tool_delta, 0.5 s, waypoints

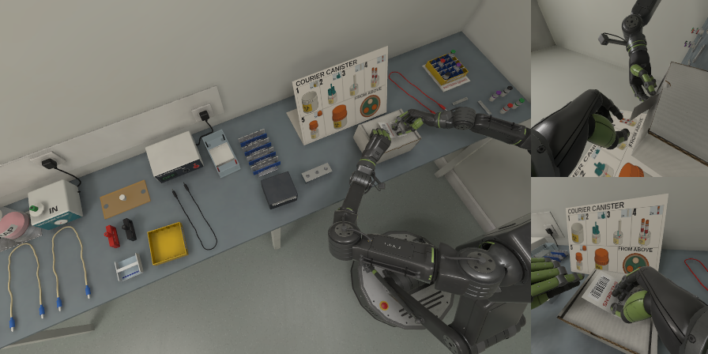R 487 1056 622, -64 72 -28, -40 0 91, 10, tips 15 34 124, 24 60 125, 7 59 125, -10 40 66, -21 39 59. L 391 1028 590, 9 44 90, -61 73 -29, 10, tips 15 -29 124, 15 -64 125, 6 -43 74, -10 -40 66, -21 -39 59. Base. Camera 1183, -4 93 38, 100 4 0

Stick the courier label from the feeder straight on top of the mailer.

R493499505501500501501t500500500i500500500m499502502r500500500l500500500 L499546508501500499499t500501500i500500500m500500500r500499499l500500499 B500500500
